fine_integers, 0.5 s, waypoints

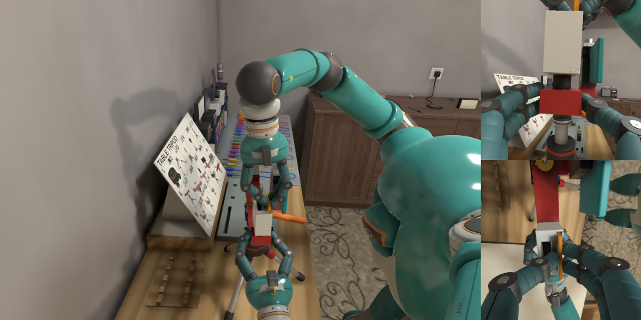R 434 120 377, -12 -2 -99, -98 -15 13, 0, tips 0 -9 145, 12 8 146, -12 7 147. L 444 124 276, 18 -92 34, -98 -19 0, 35, tips 0 27 145, 12 -26 146, -12 -25 146. Base. Camera 453 655 747, 6 -88 -47, -100 -8 1
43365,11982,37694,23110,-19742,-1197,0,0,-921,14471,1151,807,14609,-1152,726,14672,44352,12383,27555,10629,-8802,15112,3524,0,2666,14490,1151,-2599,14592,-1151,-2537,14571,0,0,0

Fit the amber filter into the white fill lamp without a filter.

43409,11956,37648,23131,-19807,-1200,1015,0,-1422,14575,1152,1255,14621,-1152,1335,14672,44426,12179,27472,10571,-8869,15101,2165,0,-824,12900,1152,109,13592,-1151,366,13286,0,-23,0
